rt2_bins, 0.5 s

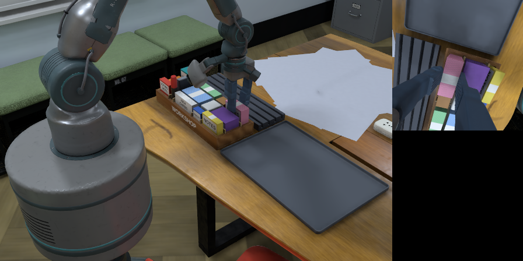R 449 -191 853, 0 1 -100, -93 36 1, 30. Base. Camera -513 -756 1556, 66 48 -58, 57 -82 -3

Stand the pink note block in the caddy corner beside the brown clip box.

0 128 128 126 128 128 128 141 128 128 128
